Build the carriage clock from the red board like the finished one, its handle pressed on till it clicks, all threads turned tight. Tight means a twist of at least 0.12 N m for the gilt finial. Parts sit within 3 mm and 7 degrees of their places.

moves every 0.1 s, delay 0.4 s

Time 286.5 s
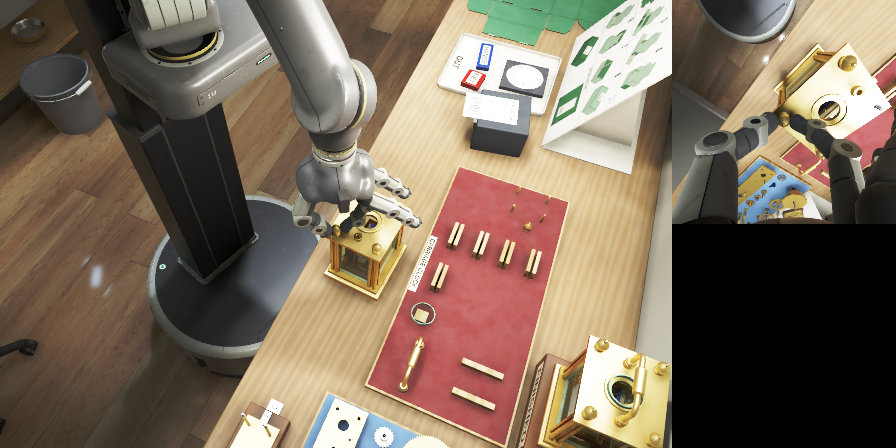C556 R496676371500600500598500520011t500482676i530624658m500516678r470623658e448531412

R500500500500552500500i500492505r500492505
R500500500500552500500i500492505r500492505
R500500500500552500500i500492505r500492505e505500505
R500500500500551500500i500492505r500492505
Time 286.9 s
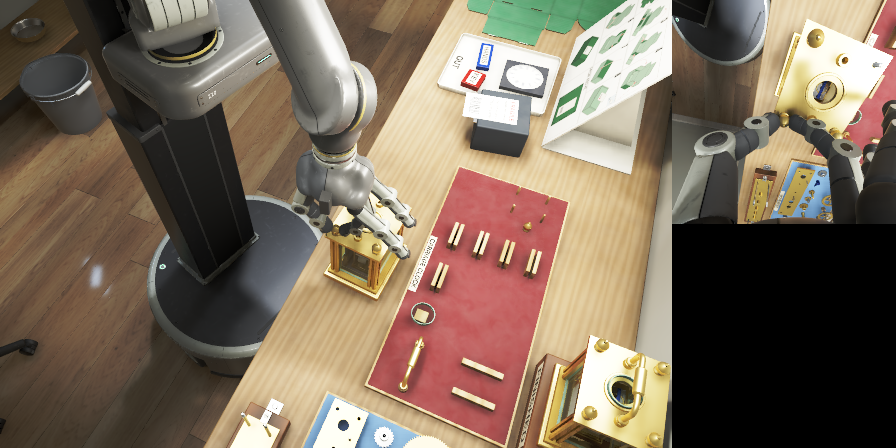C556 R496676370500600500594500467009t500483675i530615664m500515678r470615665e451531414

R500500500500552500500i500492505r500492504
R500500501500552500500
R500500501500552500500
R500500500500552500500i500499500r500496501
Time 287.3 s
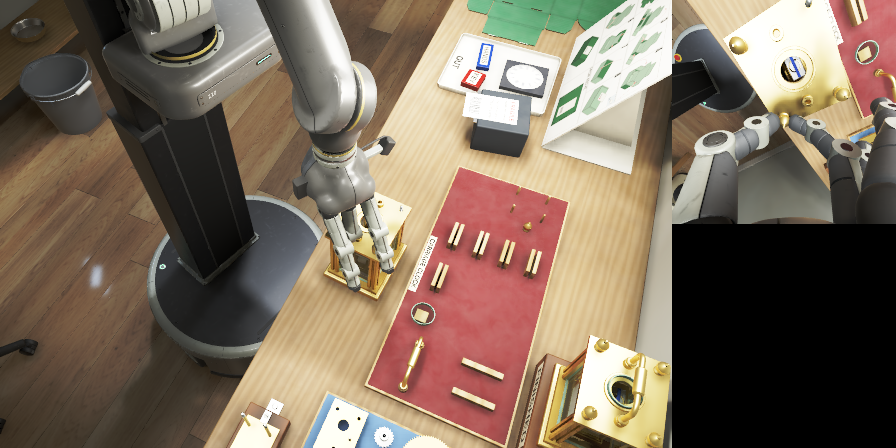C556 R496676370500600500541500409009t500483675i530606671m500515678r470605671e454531417

R500500500500552500500
R500500501500552500500
R500500500500552500500t500517493i500498500
R501500500500552500500
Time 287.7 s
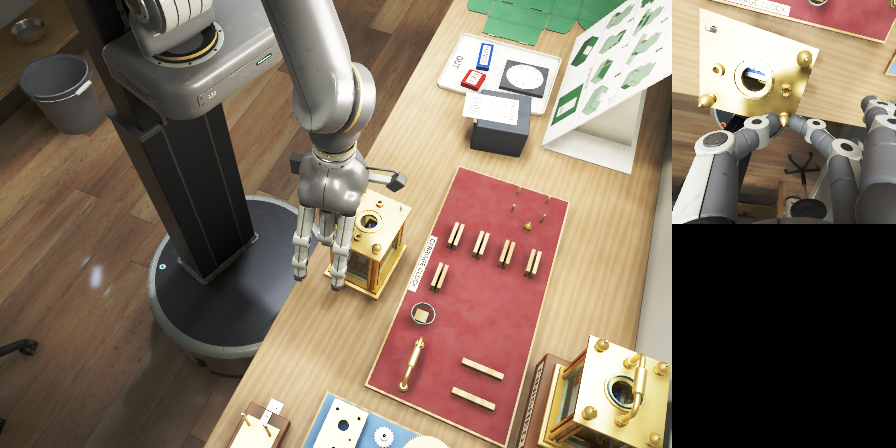C556 R496676370500600500462500407009t500483675i530598675m500515678r470597675e457531420

R501500500500552501500i500497501
R500500500500552501500
R500500500500552500500
R500500500500549500500t500512495m500478490
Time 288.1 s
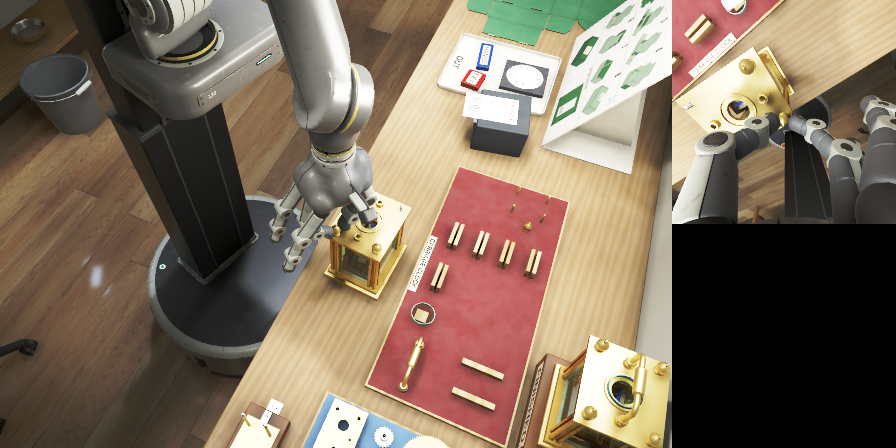C556 R496676370501600500404501473009t500483675i530597675m500515678r470594676e462531424

R500500500500532500500t500504498m500492497
R501501500500514500500t500499500i500501500m500501500
R500501500500503500500t500498500m500502500
R500500500500494500500t500497500m500503500
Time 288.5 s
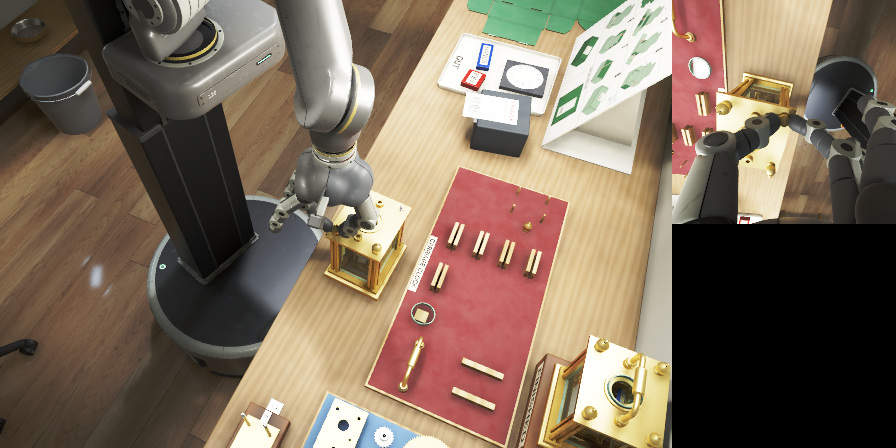C556 R496676370500600500410500543008t500484675i530595676m500515678r470594676e466532428

R500500501500475501500t500496500m500503500
R500500500500457500500t500496500i500503498m500503500r500504498
R500500500500449500500
R500500500500448500500i500514492r500515492
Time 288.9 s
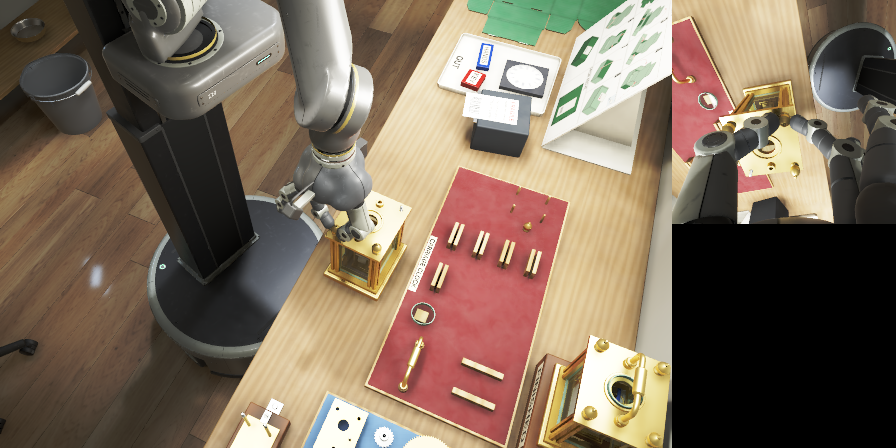C556 R496676370501600500427500568012t500482675i530596676m500518678r470594676e468532429

R500500500500449500500i500517490r500519489
R500500500500449500500t500499501i500516490e487498489
R500500500500448499500i500514491r500515490
R499499499500449499500i500511492r500511492
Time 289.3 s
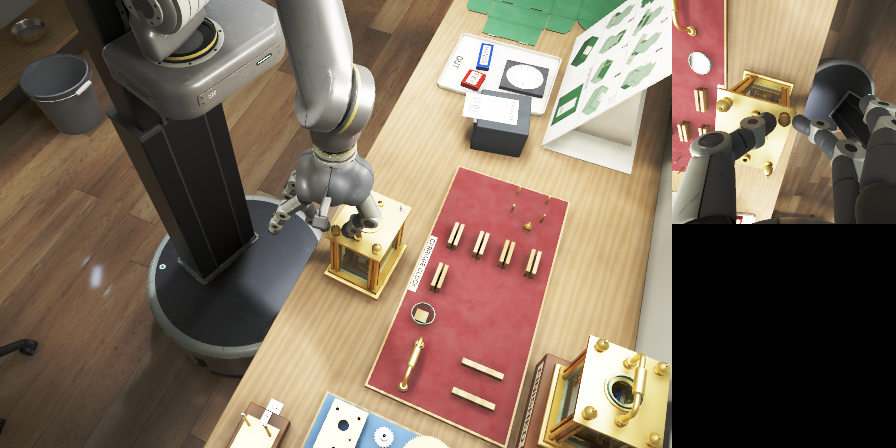C556 R496676371500600500400500508020t500478675i530598674m500521678r470597674e464531426

R500499500500449500500i500508493r500509494
R500500501500449500500
R500500500500449500500i500505496r500502498
R500500499500449500500i500505496
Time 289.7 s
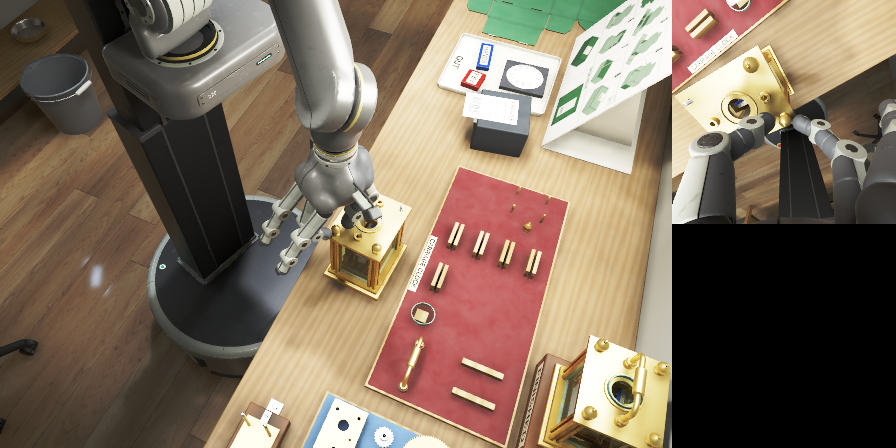C556 R496676370500600500425500434021t500477676i530619662m500521678r470618662e459531421

R500500500500449500500r500502498
R500500500500448500500r500505496
R499500500500449500500
R499500500500449500500r500503497
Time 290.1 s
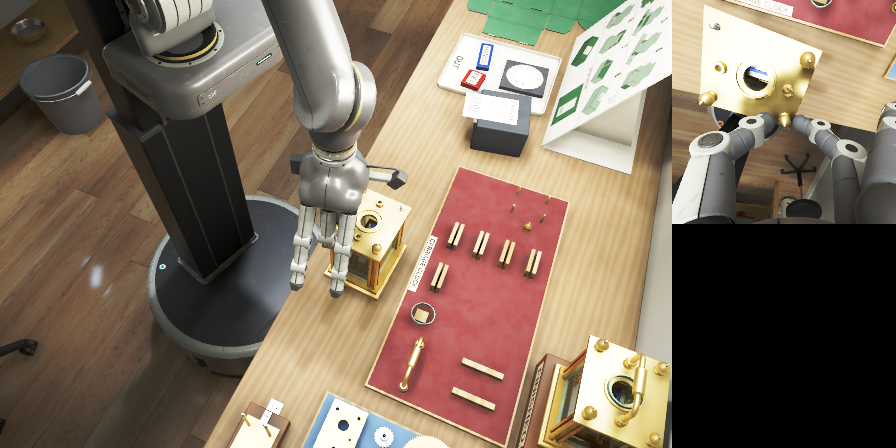C556 R496676371500600500495500400021t500477676i530621661m500521678r470622659e455530419

R500500500500449500500
R500500500500449500500
R500500500500449500500
R500500500500452500500t500505500m500496500
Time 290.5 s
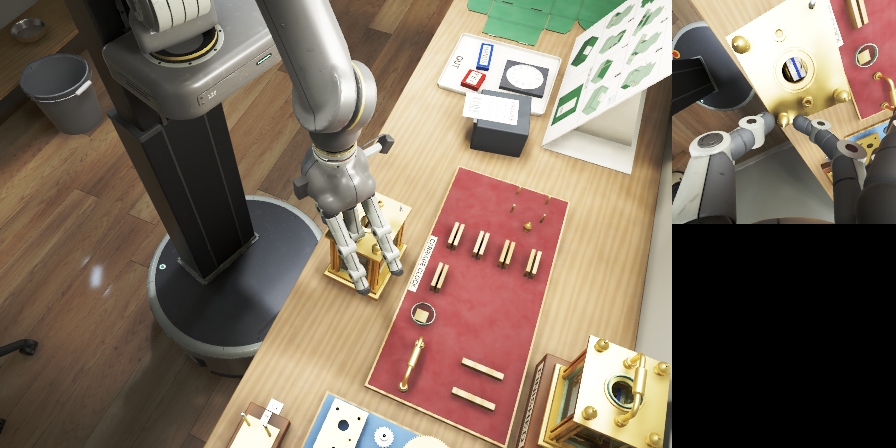C556 R496676371500600500568500427021t500477676i530625657m500521678r470625657e452530416

R500500500500467500500m500495500
R500500500500483500500t500505500m500495500
Rt500505500m500495500
R500500500t500501500m500499500
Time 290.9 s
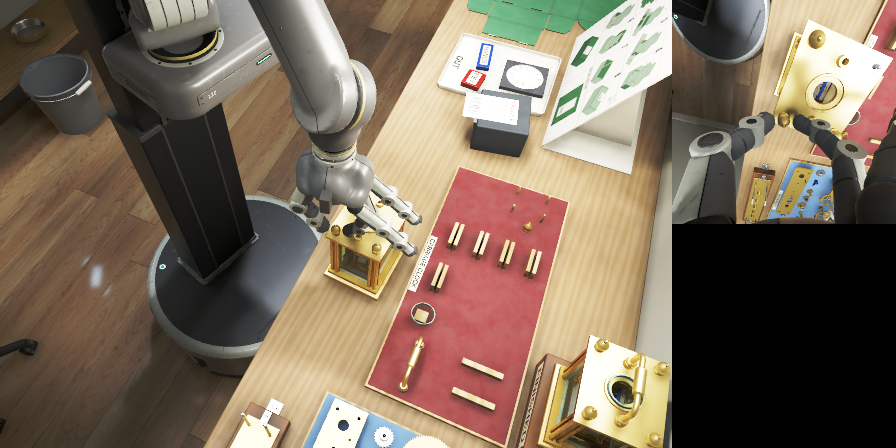C556 R496676371500600500600500497021t500477676i530625657m500521678r470625656e448531413

Rt500507497i500498501m500489495r500497503
R500500500500500500500t500514494i500495504m500478490r500493506
Rt500519491i500493506m500471485
R500500500500504500500i500492506m500473486r500493506
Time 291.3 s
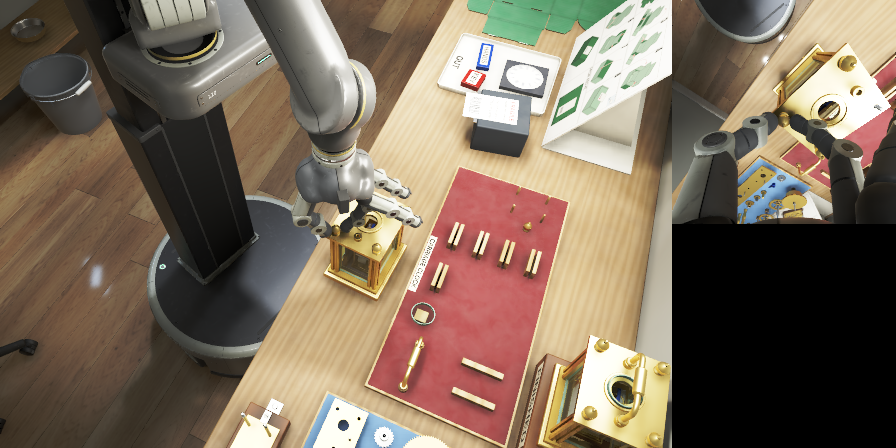C556 R496676371501600500598499521013t500481676i530625657m500517679r470625656e447531412

R500500500500523500500t500519492i500492506m500472487r500492506
R500500500500542500500t500518492i500492506r500492506
R500500500500550500500i500492505r500492506
R500500500500552500500i500492505r500492505
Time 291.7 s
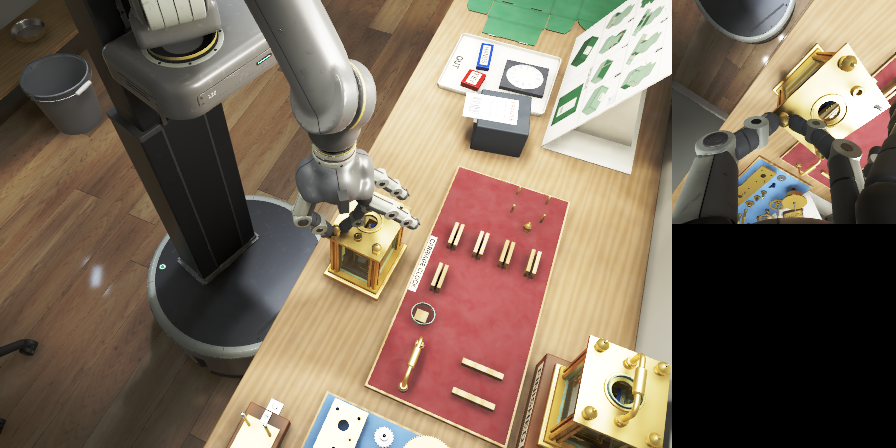C556 R496676371501600500598500521009t500482676i530621660m500515678r470620661e447531412

R500500500500553500500i500492505r500493505
R500500500501553500500i500492505r500497502
R500500500501552500500i500492505r500497502
R500501501500552500500i500493503m500473486r500501499
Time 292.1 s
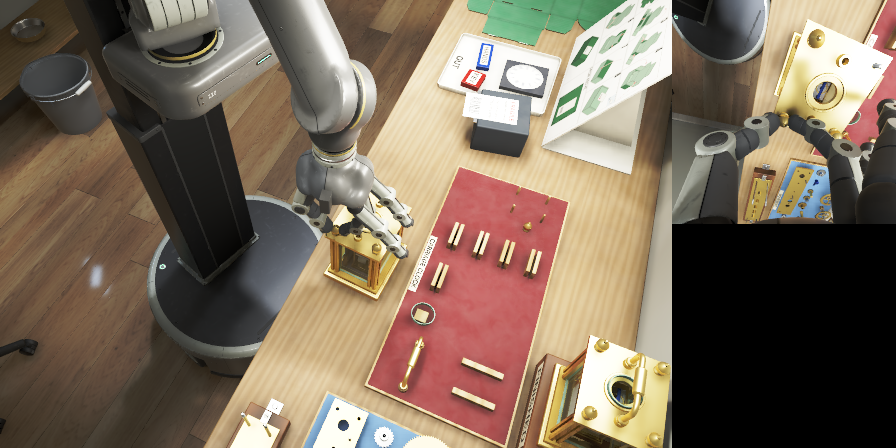C556 R496676371500600500591500458009t500483675i530609669m500515678r470611668e451531415

R500501501500552500500
R500501501500552500500
R500501501500552500500i500497501m500472486
R500501501500552501500
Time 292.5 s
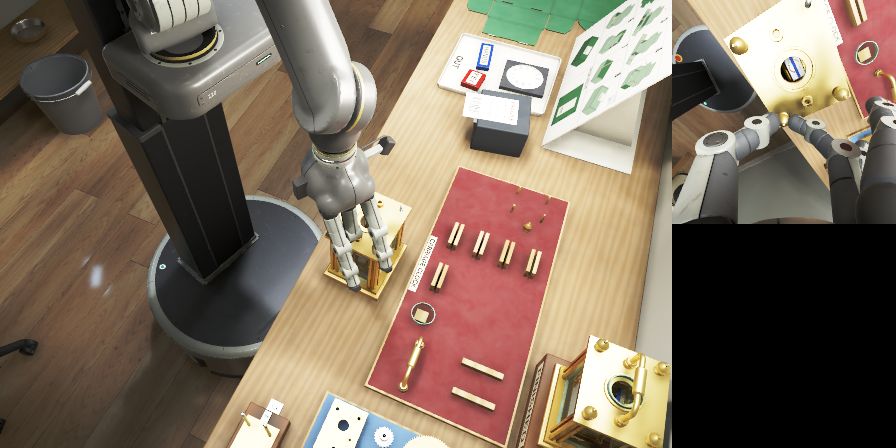C556 R496676370500600501531500405008t500483675i530600674m500514678r470604673e455530418

R500501501500552501500
R500501501500552500500e507501505
R500502501500552500500t500512495i500501500m500479490
R500503501500552500500t500507497i500504499m500485493r500507495
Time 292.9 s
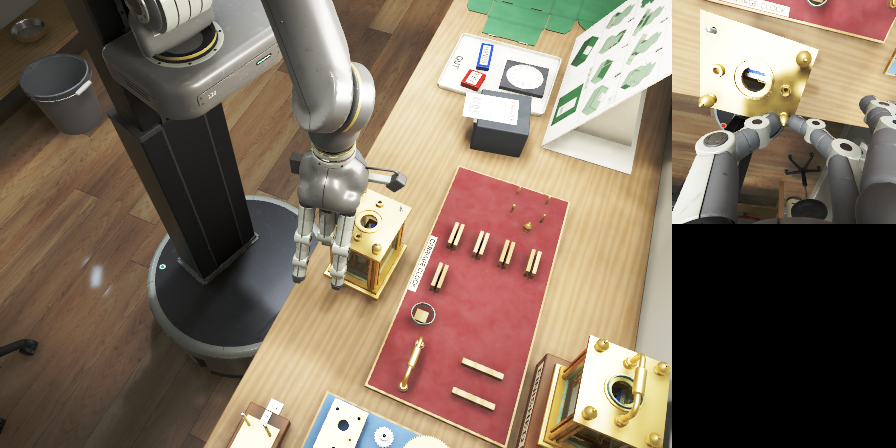C556 R496676370501600500453500412008t500484675i530596675m500515678r470603674e459531422

R501504501500551500500t500504499i500507497m500491497r500509494
R500504502501552500500t500500501i500510495m500496499r500511492
R500504501501552500500i500512493r500512491
R501504501500549501500t500501500i500511493r500511492
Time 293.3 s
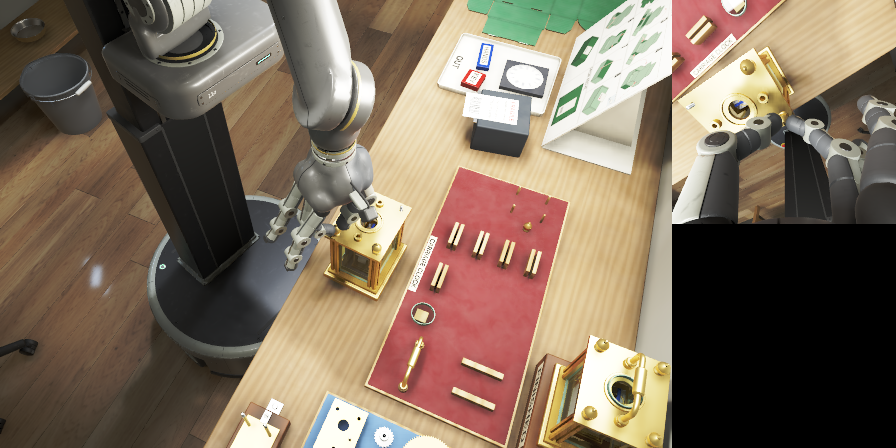C556 R496675370500600500407500464003t500486674i530595676m500512676r470603674e461530424

R501504501500533501500i500509494r500510492
R501503501500515500500r500509493
Ri500504498
hold
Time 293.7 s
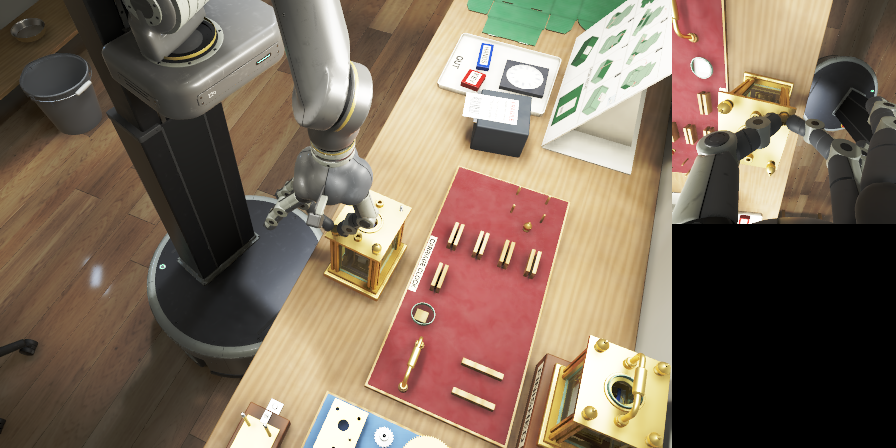C556 R495675370501600500414500550006t500484675i530607670m500513677r470609670e467532429

hold
Rt500501499i500499500m500497499r500502498
Rt500500501i500500499m500499500r500499500
Rt500498500i500499500m500501500
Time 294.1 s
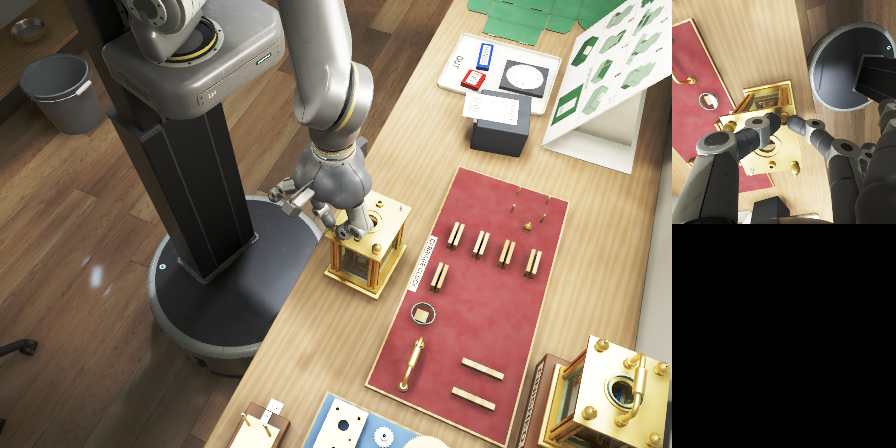C556 R496675370501600500428500569007t500484675i530614665m500514677r470614666e468532429

Rt500497500m500503500
Rt500496500m500504500
Rt500496500
Rm500503500r500506496
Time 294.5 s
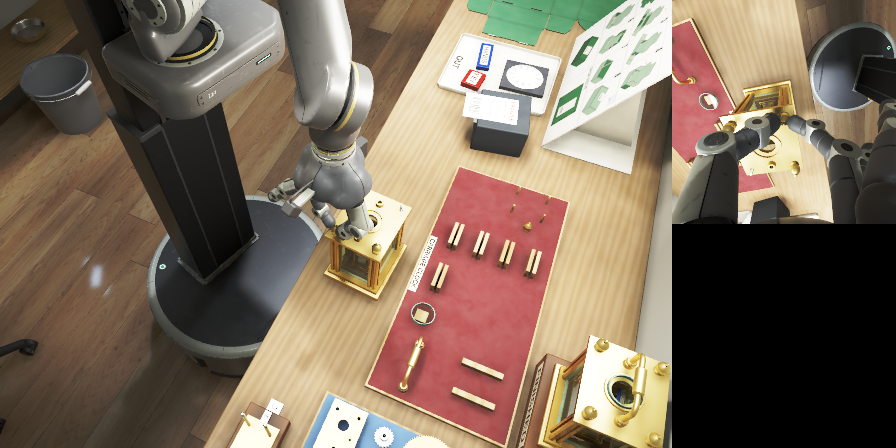C556 R496675371500600500427500569007t500484675i530614666m500514677r470613667e468532429

Rt500497500i500501500r500507495
Ri500506496r500511492
Ri500508494m500501501r500511492
R500494500t500497500i500507494m500503501r500509492
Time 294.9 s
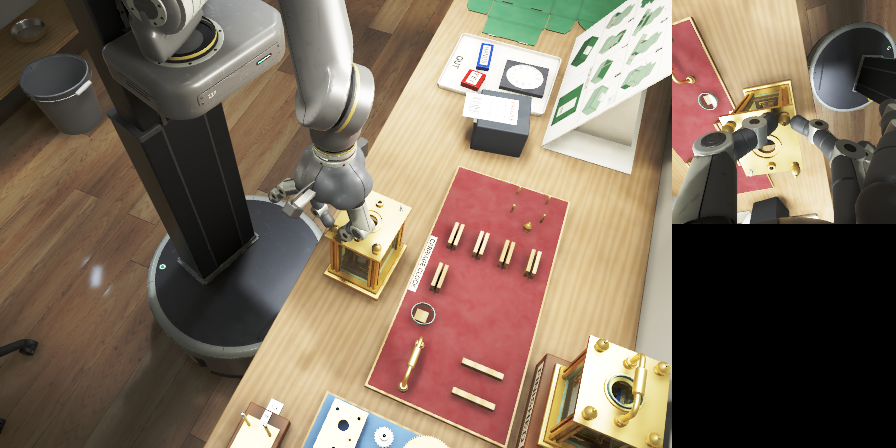C556 R496676371500600500427500568016t500479675i530614665m500518677r470608670e468532429

R500484500i500505495r500506495
R503474501500498500500i500503497r500505496
R508468502500495500500
R519472504500488500500i500502499r500501499
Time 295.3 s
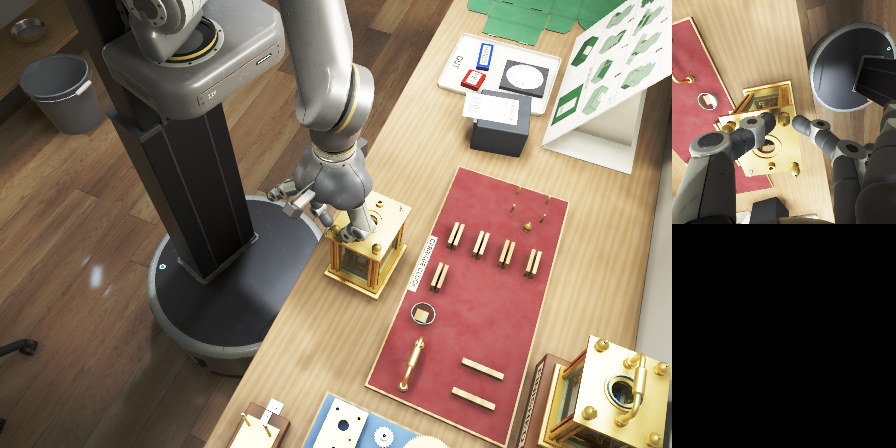C556 R496676371500600500427500568020t500477675i530620661m500520677r470618663e467532430

R531483507500480501500
R537493508500473501500
R537501509500468500500r500502498
R533507508500465500500
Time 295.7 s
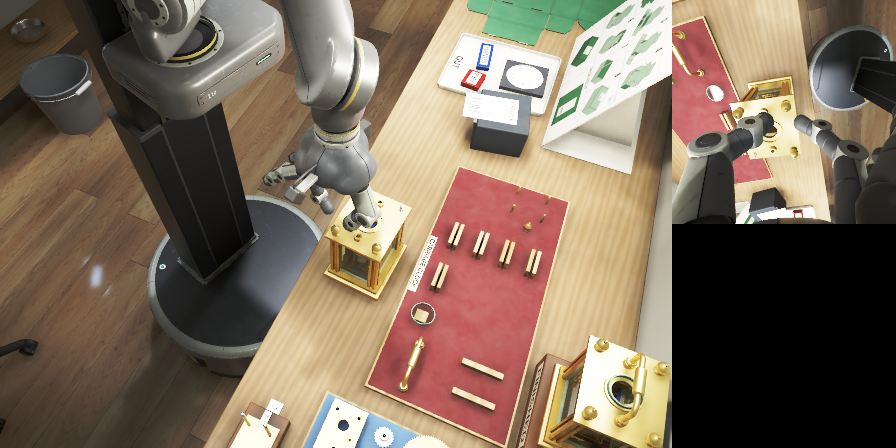C556 R498664371501600500423501564024t500475675i530624658m500523678r470624657e460528434

R531509507500464499500
R530510507500464499500
R529510507500464499500
R529511507500464500500
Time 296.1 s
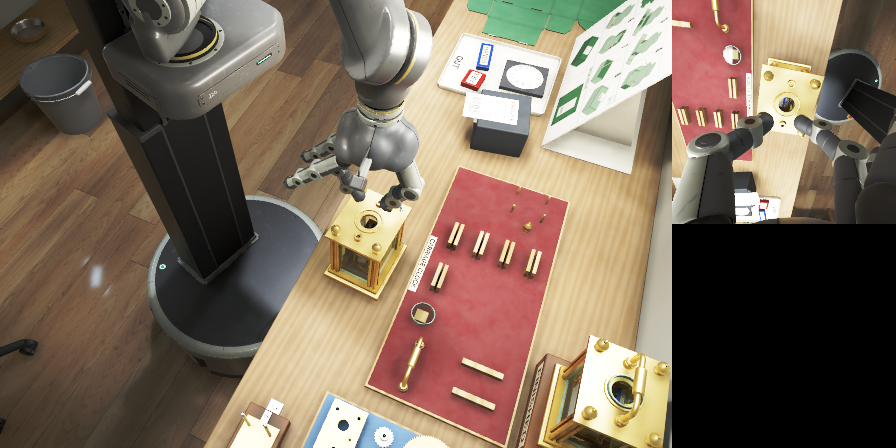C556 R514661375500600500403500525024t500475675i530625657m500523678r470623659e466530434

R528512507500464500500
R528513507500465499500
R528513506500465499500
R528514506500464499500e513513485
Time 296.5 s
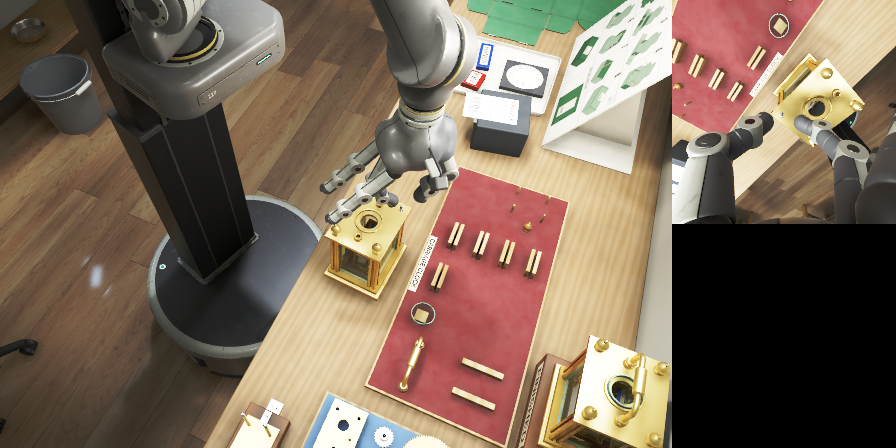C556 R526665378500600500403500476024t500475675i530625657m500523678r470623659e471533431

R528514507500464499500
R527514507500465500500
R527514507500465500500
R527514506500464499500
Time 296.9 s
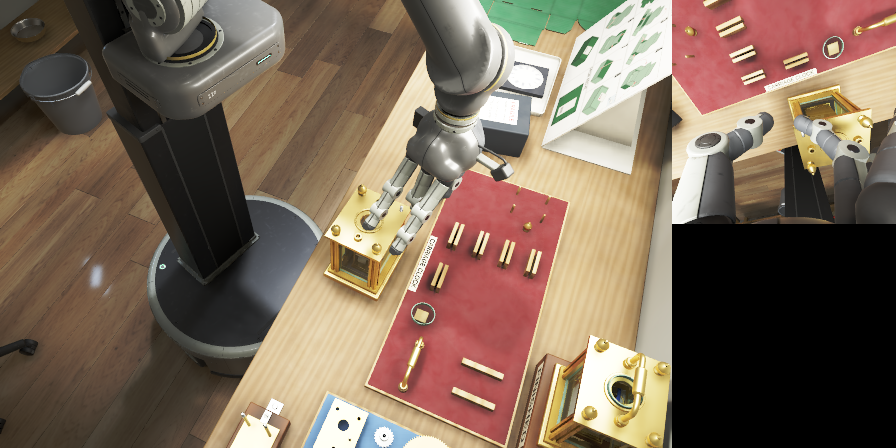C556 R540672381500600500436500423024t500475675i530625657m500523678r470623659e480540425

R527514506500464499500
R527514506500465499500
R528514507500465500500
R529514507500464500500
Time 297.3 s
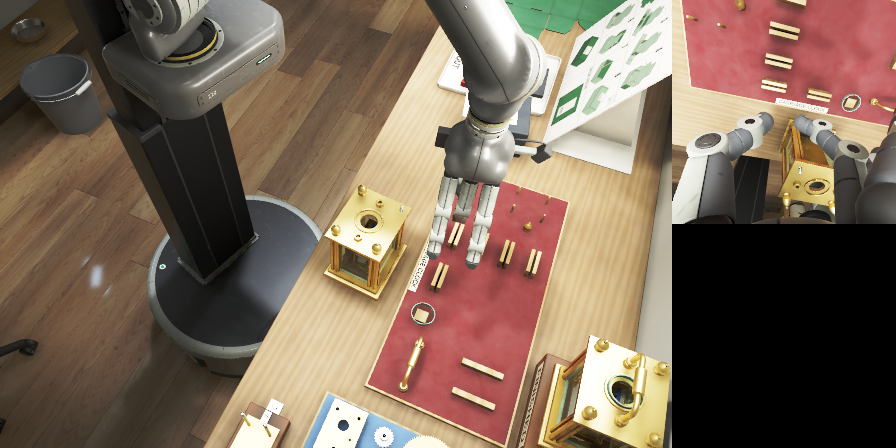C556 R551678384499600500480500402024t500475675i530625657m500523678r470623659e485545421

R528514507500464499500
R529515507500465499500
R533517508500466499500
R536520508500471499500
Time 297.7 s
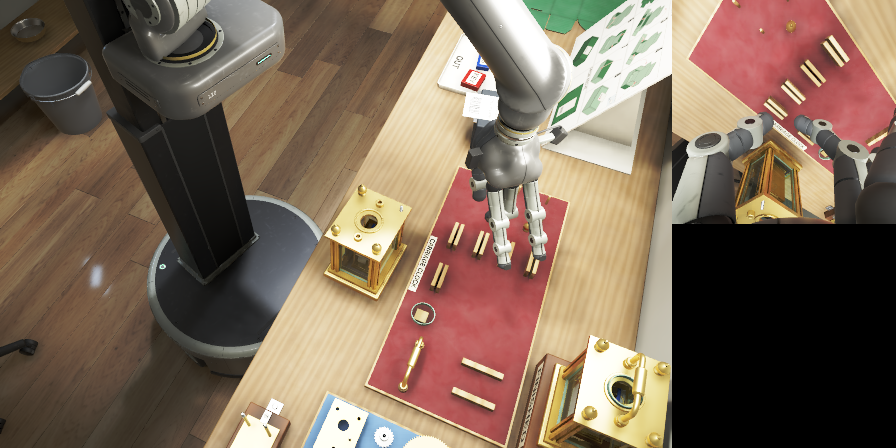C556 R565685387499600500542500409024t500475675i530625657m500523678r470623659e494556415

R535522508500479500500
R528521507500487500500
R518518504
R509512502500499498500
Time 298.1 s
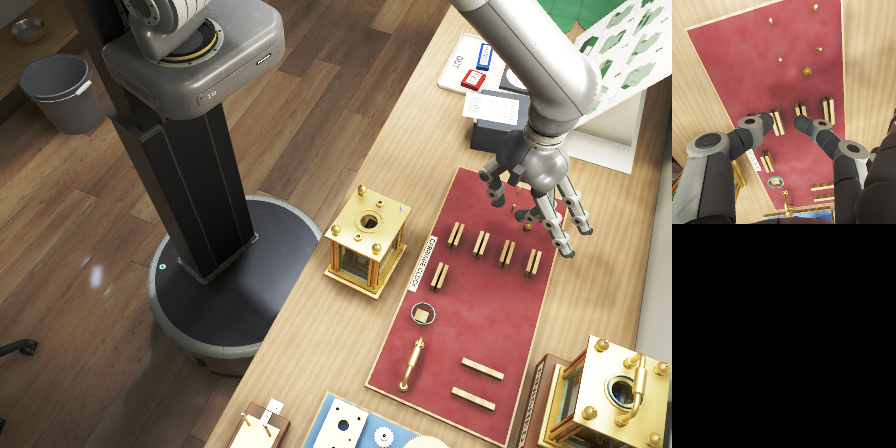C556 R579692390500600500582500443024t500475675i530625657m500523678r470623659e502569411

hold
hold
hold
hold
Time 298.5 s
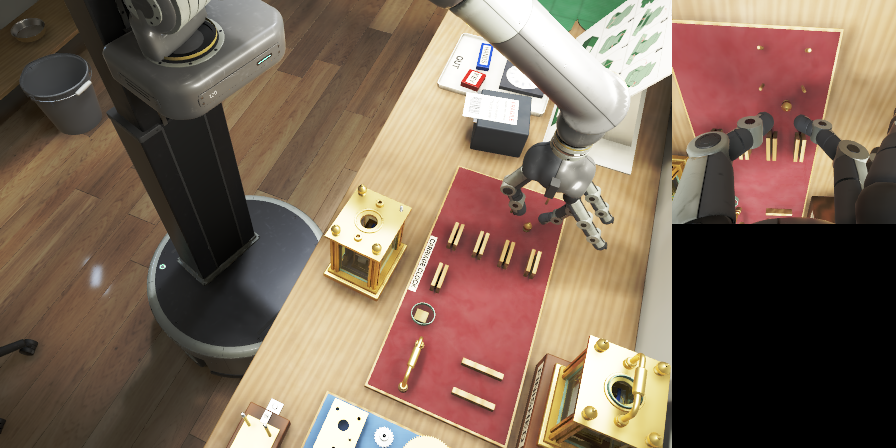C556 R590701393499600500590501457024t500475675i530625657m500523678r470623659e509580411

R499504500
R499509500
R500514500
R500515500
